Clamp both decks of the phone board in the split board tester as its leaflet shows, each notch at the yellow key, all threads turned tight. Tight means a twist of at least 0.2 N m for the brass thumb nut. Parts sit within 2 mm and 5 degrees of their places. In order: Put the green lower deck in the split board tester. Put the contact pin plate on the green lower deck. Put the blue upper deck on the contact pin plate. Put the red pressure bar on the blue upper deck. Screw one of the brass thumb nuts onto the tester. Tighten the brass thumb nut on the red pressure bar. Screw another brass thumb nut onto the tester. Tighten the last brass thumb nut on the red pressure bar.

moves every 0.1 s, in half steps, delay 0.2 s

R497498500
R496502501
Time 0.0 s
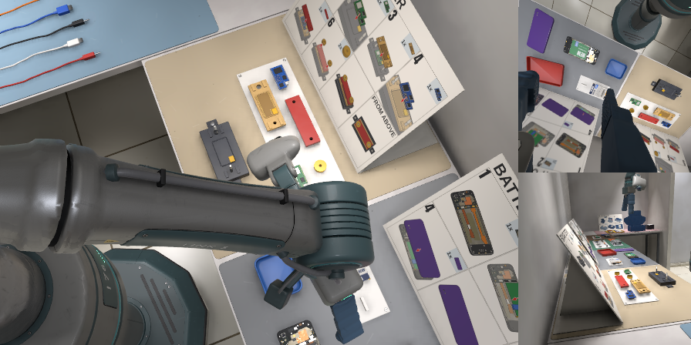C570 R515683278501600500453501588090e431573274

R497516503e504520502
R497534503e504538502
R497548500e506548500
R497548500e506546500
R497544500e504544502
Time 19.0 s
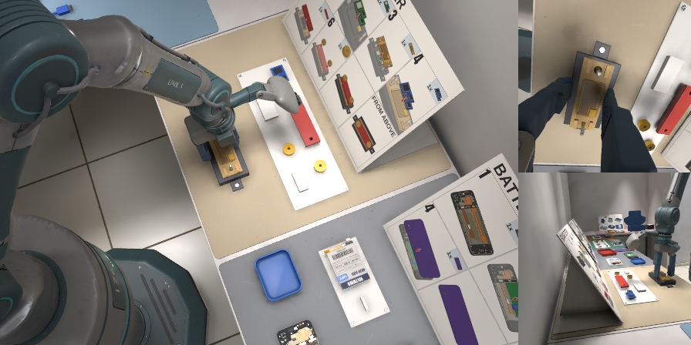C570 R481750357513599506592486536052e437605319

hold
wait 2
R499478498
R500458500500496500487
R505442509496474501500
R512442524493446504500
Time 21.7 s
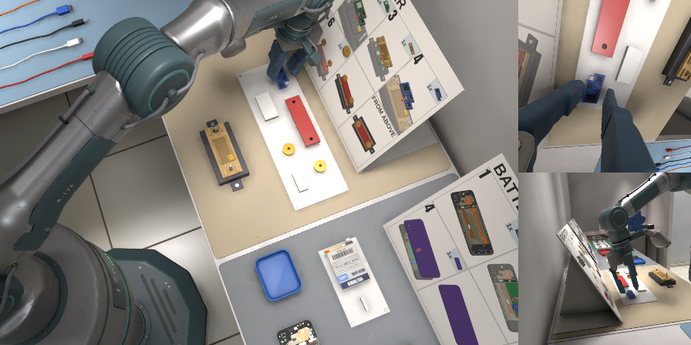C570 R504747397476597491410474465035e457648340

hold
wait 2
R498510501
R498522504
R497526503
R499518498
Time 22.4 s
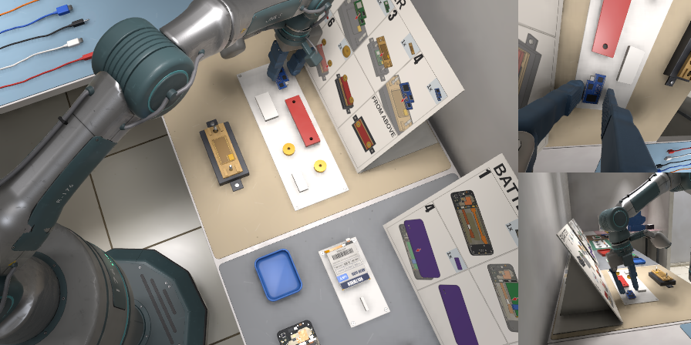C570 R504749397476597491410475465035e457650341

R497508497
hold
hold
hold
hold
hold
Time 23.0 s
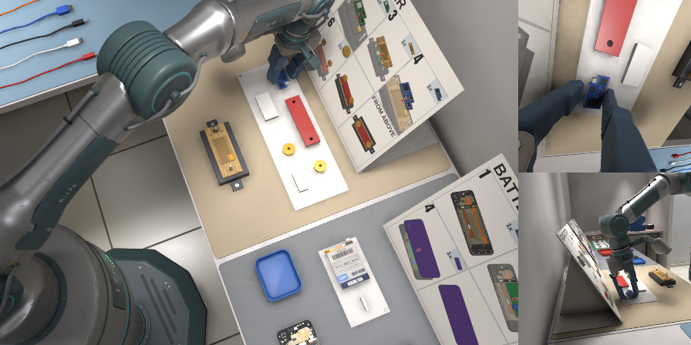C570 R504752398476597491410475465035e457651342

hold
R500498497500500500492
hold
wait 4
R497480497500500500497
R496462495
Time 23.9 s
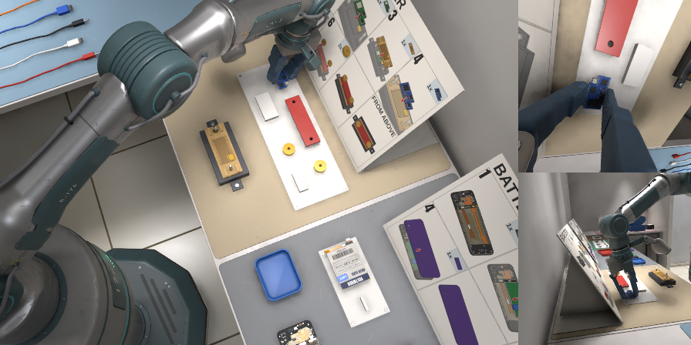C570 R504752398476597491410474465029e457652342

R487446479500500497500
R475442461
R459454437502500496500
R448476421502500496500
R441486411502500496500
